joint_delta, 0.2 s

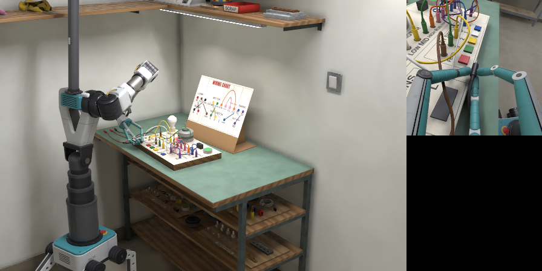R joints 114 -8 -135 94 -61 105 114, 353 -114 872, -20 -85 -48, -89 37 -28, 7, tips 0 -12 199, 8 6 198, -6 5 198. Torso joints 275. Base. Camera -1764 -2046 1935, 77 54 -34, 58 -82 0

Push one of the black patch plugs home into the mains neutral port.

R510537546521490523348493t500511497i488491495m510493496 B500500500
